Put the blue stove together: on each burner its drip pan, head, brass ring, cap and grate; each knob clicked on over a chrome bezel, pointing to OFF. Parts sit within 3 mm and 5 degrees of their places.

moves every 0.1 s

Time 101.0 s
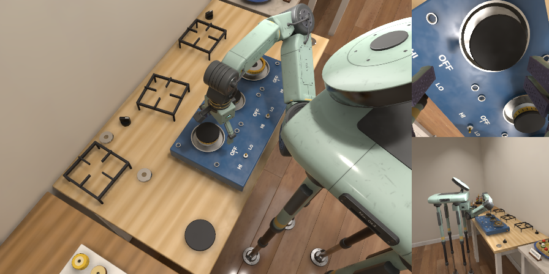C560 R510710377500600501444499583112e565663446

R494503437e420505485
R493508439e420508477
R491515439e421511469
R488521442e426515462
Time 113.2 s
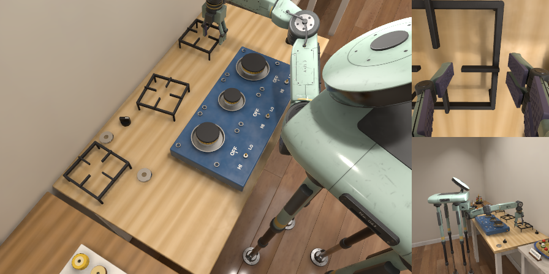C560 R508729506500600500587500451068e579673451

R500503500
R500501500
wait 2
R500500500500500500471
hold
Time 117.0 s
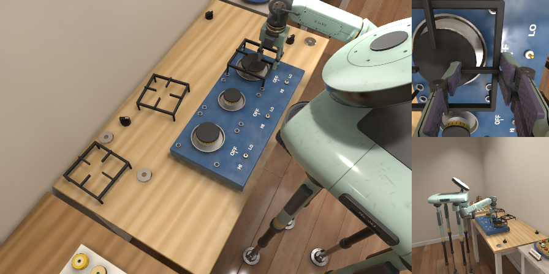C560 R558709453501600500587499451049e637672419

R499499500501500502500
R499501500
R500502500
R500502500
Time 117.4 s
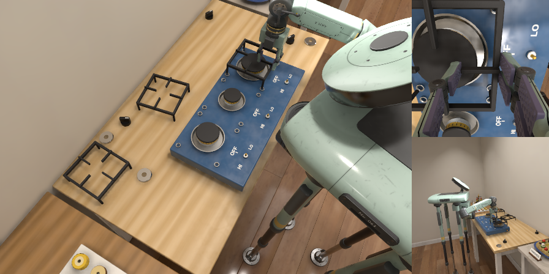C560 R557711453500600500587500451049e638673419

R500502500
R500502500
R500502500
R500503500
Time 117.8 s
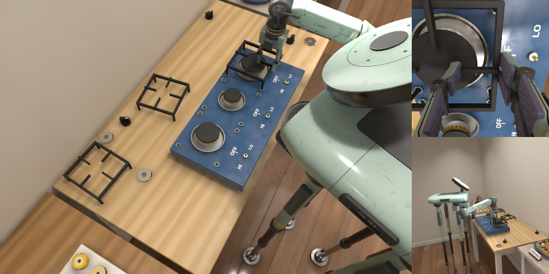C560 R557712453500600500587500451049e638673419

R500503500
R500502500
R500501500501500502500
hold
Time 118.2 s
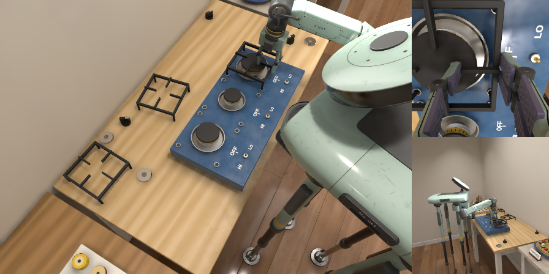C560 R558714453499600500587501451049e639674419

hold
hold
R500501500500500500518
hold
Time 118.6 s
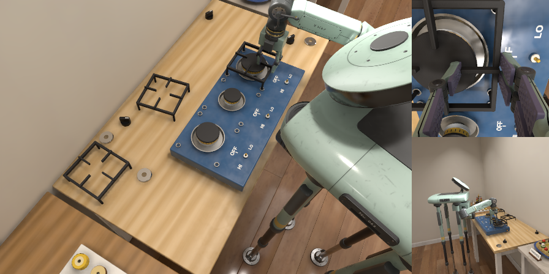C560 R557714453500600500587500451051e639674419

hold
hold
hold
hold
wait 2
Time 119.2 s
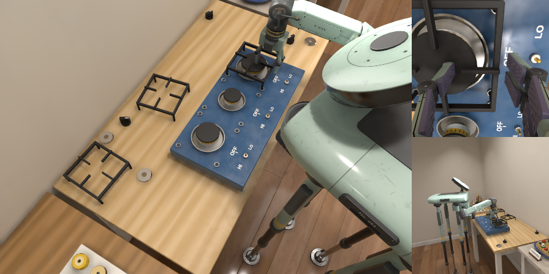C560 R558714453499600500587501451068e639675419

R500495499
R499488499
R495480500500498500500
R488475500500494500500
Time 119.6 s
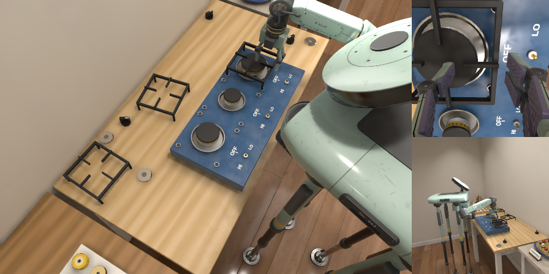C560 R557709453499600501588501452068e638672419

R472480498500485500500
R456489496500477500500
R447496496500472500500
R443499496500470500500
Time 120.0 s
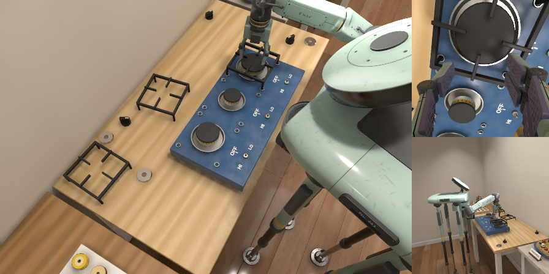C560 R539703452499600500598501482068e624668431

R442500495500469500500
R441500495500469500500
R441501495500469500500e444504527
R441503495500468501500e442508524
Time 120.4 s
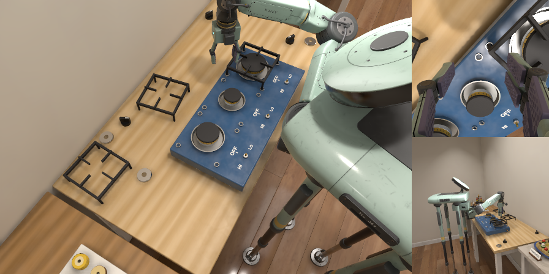C560 R513703449500600499596500529068e599668444

R443509496500469501500
R445515496501471501500
R445519496501472501500
R445523496500471501500
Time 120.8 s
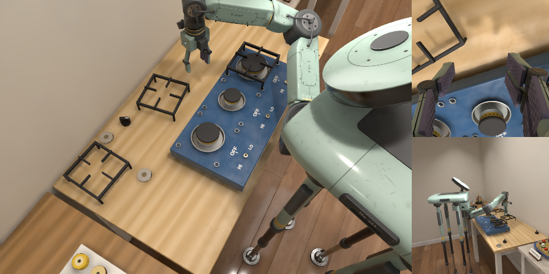C560 R489708447501600499573500568068e575672451

R449524496500472501500
R454523497501476501500
R461521498501480501500
R471519499501485501500
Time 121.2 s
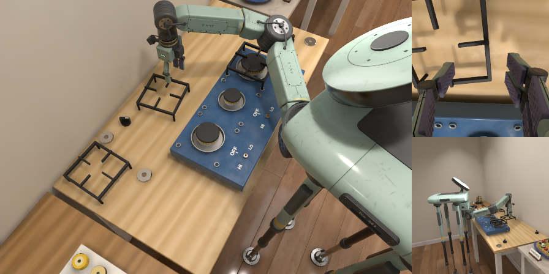C560 R468718446501600499543500590068e555678451

R484514500500491501500
R494510500500496501500
R499505500
hold
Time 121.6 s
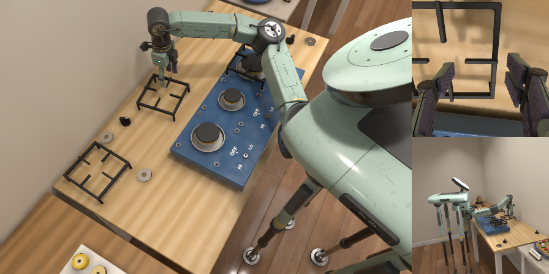C560 R464722445500600500535500594068e552681451

hold
R500508501
R499516502
R499516502
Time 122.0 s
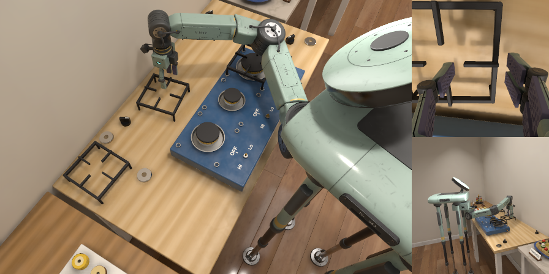C560 R464726446500600500535500594068e552683452

R500513501
hold
hold
R500500500
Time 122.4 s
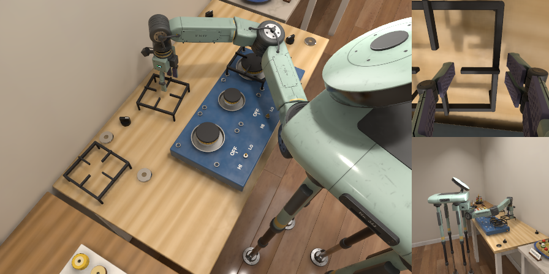C560 R464729446500600500535500594068e552684452

hold
R500500500500500500471
hold
hold
hold
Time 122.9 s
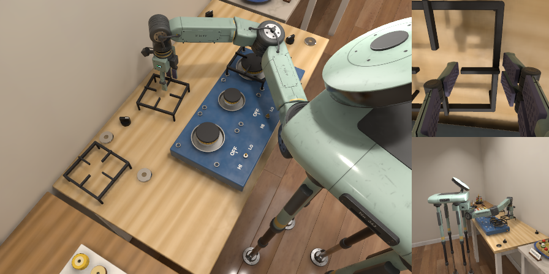C560 R464729446500600500535500594053e552684452

hold
hold
hold
hold
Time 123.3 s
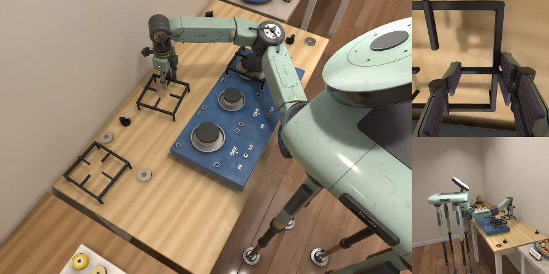C560 R464729446500600500535500594050e552684452

R500499500
R500494500
R501487500
R501471499500499501500
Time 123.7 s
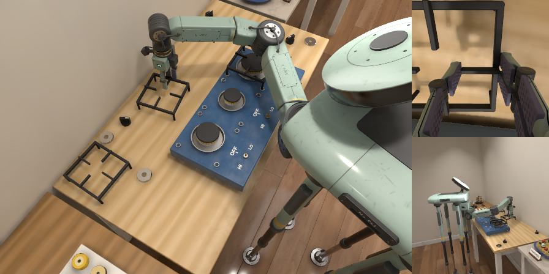C560 R464727446500600500535499594049e552683452

R503456498499497501500
R508446496499494500500
R514443494499489500500
R525448490500479500500e513484497
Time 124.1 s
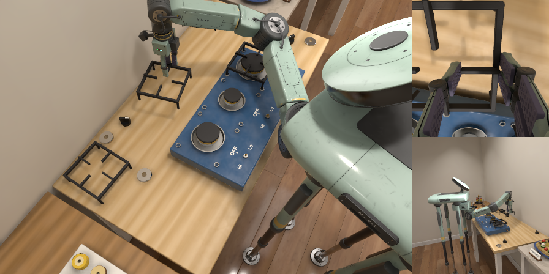C560 R467706444500600500525500597049e553673449

R536455487500471500500e525483498
R543465484499466500500e535482497
R547472481499462500500e538489499
R549482481499460499500e541493499
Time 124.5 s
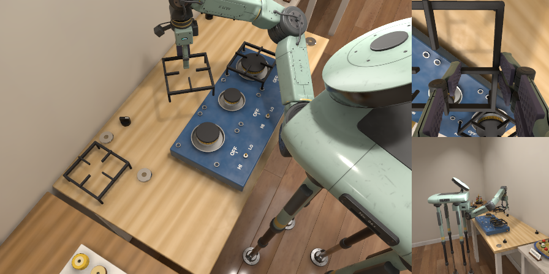C560 R485690438499600501474499597049e567667448

R550490481499459499500e545494497
R549500480498460499500e544502498
R545509482498463499500e543505497
R534523487499472498500e536510499
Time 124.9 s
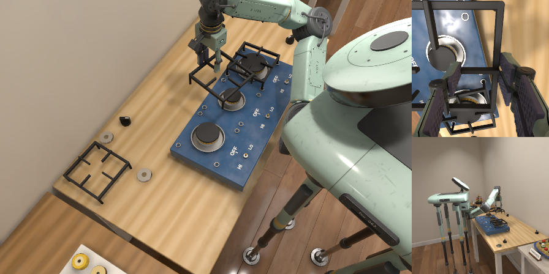C560 R506689429499600501423498564049e586667447

R524535491499481498500e530510498
R512539495498491498500e521510499
R504536498e510513503
R500525499499500499500e503511504
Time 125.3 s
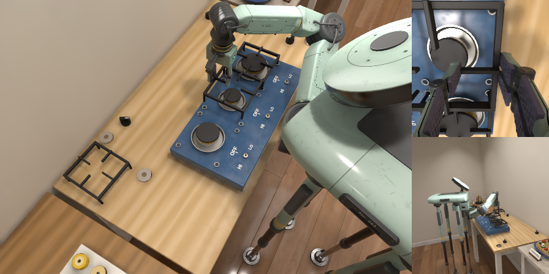C560 R512706427499600500413499549049e596672447

R500512500e501505502
R501504500
hold
hold
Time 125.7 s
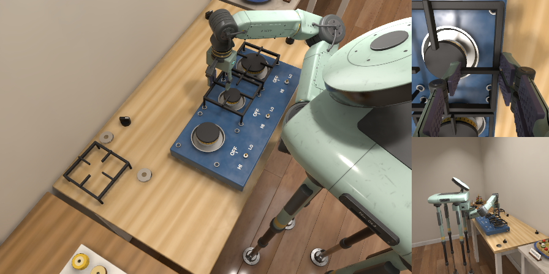C560 R512710427500600500413499550049e597674448

hold
R500499500
R500500500499500498500
R500501500
R500502500500499498500
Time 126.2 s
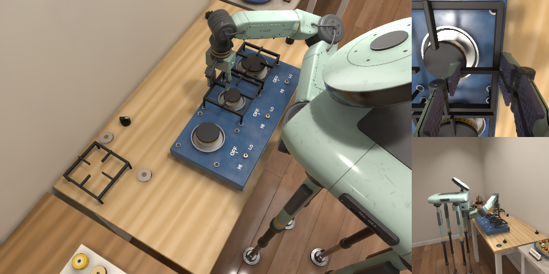C560 R512710427501600500413501549049e596674448

R501502500
R501502499499500499500
R500503499
R500503500
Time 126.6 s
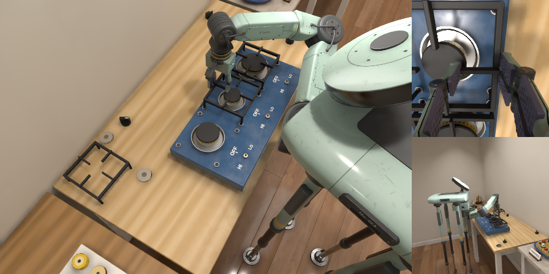C560 R512712427501600500413501549049e596675448

R500503500
R500502500
R500501500
hold
hold
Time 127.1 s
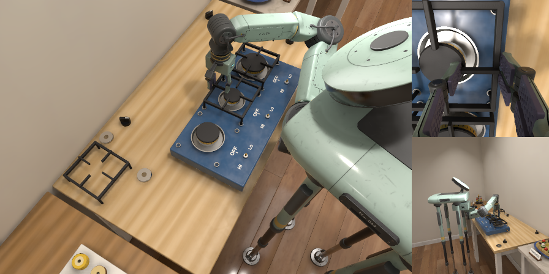C560 R512714427501600500413501549049e596676448

R500501500500500500518
hold
R500500500500500499500
hold
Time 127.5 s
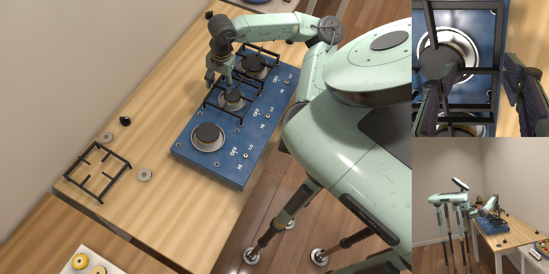C560 R512714427501600500413501549064e596676448

hold
hold
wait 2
R500495500
R499489499
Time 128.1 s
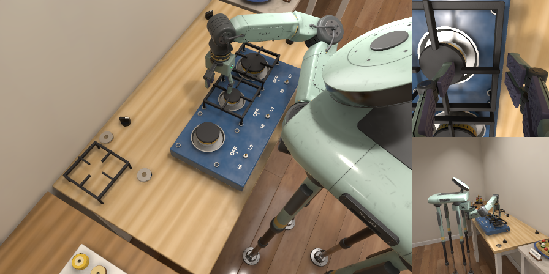C560 R512713427501600500413501549068e596675448

R494482496500503500500
R486479491500507500500
R471485482500514500500
R459493474500520500500
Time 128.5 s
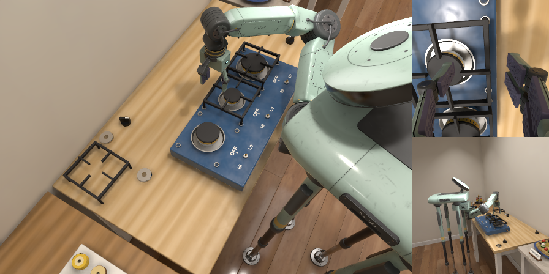C560 R506705423501600500419501559068e589667447

R452499469500523500500e447485499
R450503468500524501500e439502504
R449507468500525501500e438506501
R449509468500525501500e439505495
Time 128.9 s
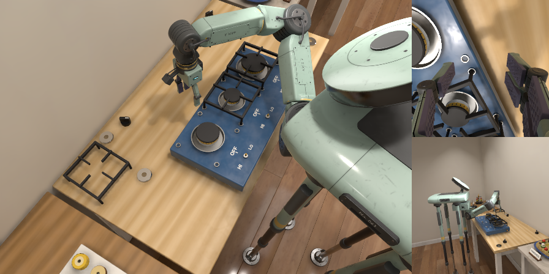C560 R484706409501600499445501583068e563664447

R450510467500525501500e442505491
R450511468500525501500e443507487
R449512467500525501500e446503481
R449512468500524501500e447506478
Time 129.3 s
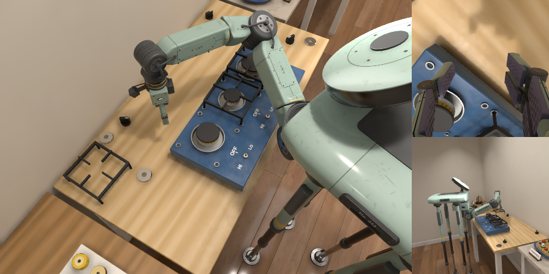C560 R462711395501600499480501598068e538666440

R450511469501524501500e448511476
R449512468501525501500e451508471
R450512468500524501500e456504467
R450511468500524502500e458504463
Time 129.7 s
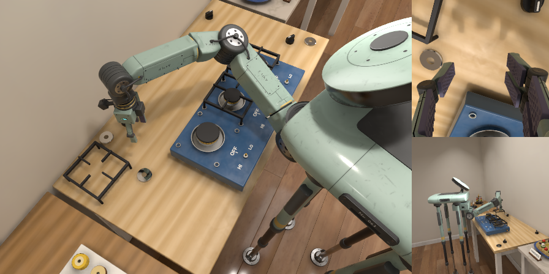C560 R440715381501600499516500599068e516669427

R452511469501524502500
R456510472501522501500
R463510477500518501500
R472510483500513501500
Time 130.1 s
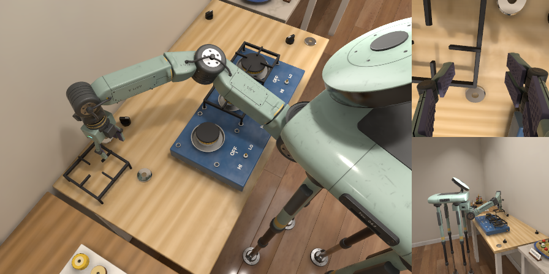C560 R421719368501600500547500588068e500671409

R484509491500508501500
R493508496
R498504499500501501500
hold
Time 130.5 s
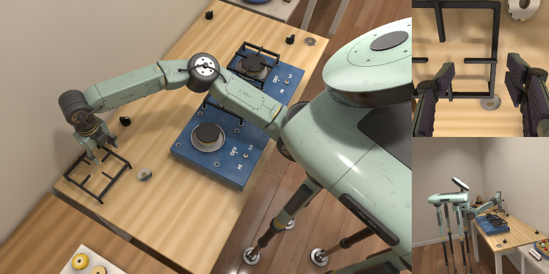C560 R417722366500600500554500584068e497673405

hold
hold
R499509501
R498517501
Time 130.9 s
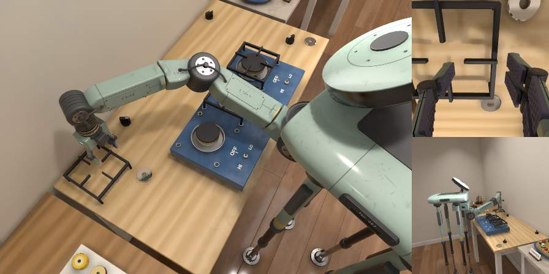C560 R416723366500600500554500584068e497674406

R499518501
R500513500
R500506500
hold
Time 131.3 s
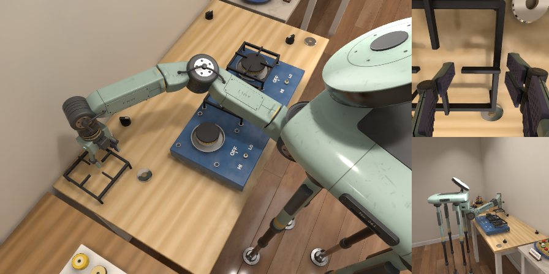C560 R416729366500600500554500584068e496676407

hold
R500500500500500500471
hold
hold
hold
